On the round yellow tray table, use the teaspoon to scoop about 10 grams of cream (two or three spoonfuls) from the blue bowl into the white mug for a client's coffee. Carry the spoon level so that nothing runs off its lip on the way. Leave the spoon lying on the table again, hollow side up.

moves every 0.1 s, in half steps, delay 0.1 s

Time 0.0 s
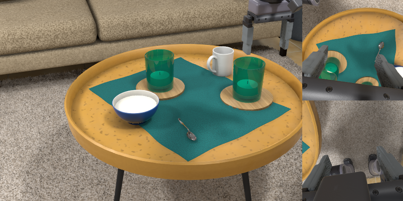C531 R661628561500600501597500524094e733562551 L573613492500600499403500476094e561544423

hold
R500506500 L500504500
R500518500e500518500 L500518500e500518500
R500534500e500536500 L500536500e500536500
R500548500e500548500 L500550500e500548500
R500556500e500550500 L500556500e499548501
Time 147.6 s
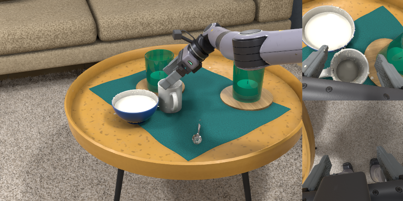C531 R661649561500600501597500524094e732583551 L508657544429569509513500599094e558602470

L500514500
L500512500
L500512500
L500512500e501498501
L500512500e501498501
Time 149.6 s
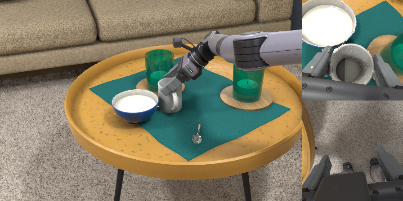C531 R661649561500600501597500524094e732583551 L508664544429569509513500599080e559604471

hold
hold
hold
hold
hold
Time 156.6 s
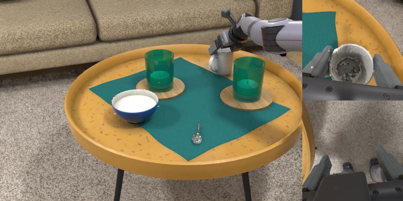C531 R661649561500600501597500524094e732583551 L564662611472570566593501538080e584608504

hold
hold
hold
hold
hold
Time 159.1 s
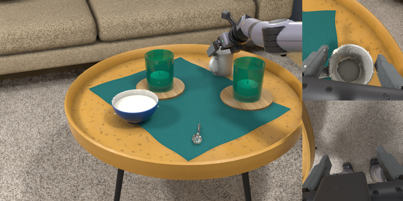C531 R661649561500600501597500524094e732583551 L565663611472569566593501538094e584608504

L499456499
L500440494
L500428484
L498428470
L494430454
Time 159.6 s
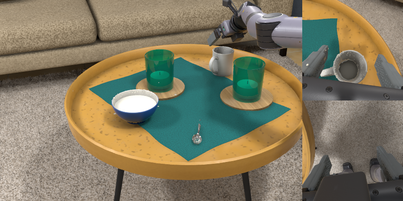C531 R661649561500600501597500524094e732583551 L564650609472569567593501538094e579603501

L495434443
L494442442
L495450446
L497462460
L497478476
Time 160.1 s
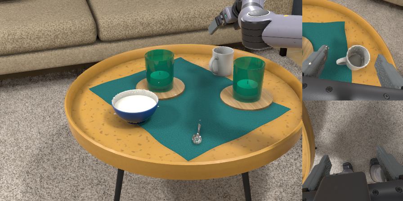C531 R661649561500600501597500524094e732583551 L563634595472569567593501538094e566597488

L499490490
hold
hold
hold
hold
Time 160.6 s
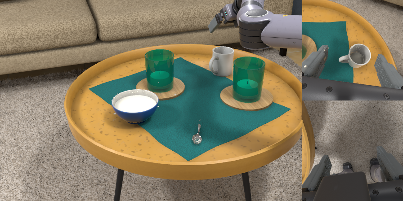C531 R661649561500600501597500524094e732583551 L563632593472569566593501538094e564595485

hold
hold
hold
hold
hold
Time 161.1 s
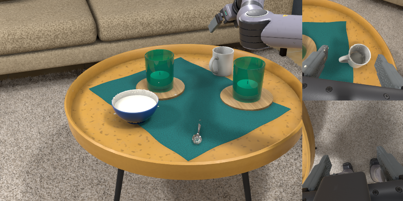C531 R661649561500600501597500524094e732583551 L563632593472569566593501538094e564595485

hold
hold
hold
hold
hold
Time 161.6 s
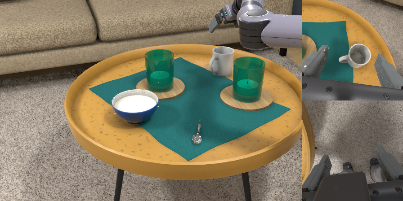C531 R661649561500600501597500524094e732583551 L563632593472569566593501538094e564595485

hold
hold
hold
hold
hold
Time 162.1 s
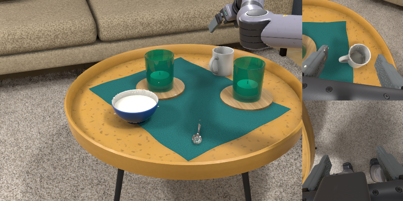C531 R661649561500600501597500524094e732583551 L563632593472569566593501538094e564595485

done
